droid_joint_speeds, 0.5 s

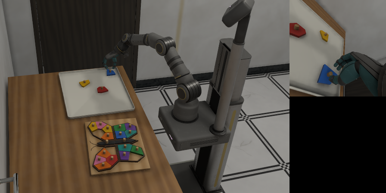R joints 69 45 3 69 36 47 -71, 363 -485 849, 0 0 -100, 96 -29 0, 26, tips 13 20 104, 20 59 105, 5 58 105. Torso joints 445. Base. Camera 805 1418 2053, -27 -76 -59, -95 29 6

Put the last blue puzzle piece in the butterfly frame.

[0.02, 0.04, 0.03, 0.07, 0.04, -0.11, -0.07, 0.83, 0.000, 0.014, 0.000, 0.000, -0.013, 0.000, 0.000, -0.012, 0.000, 0.000, 0.000, 0.000, 0.000]
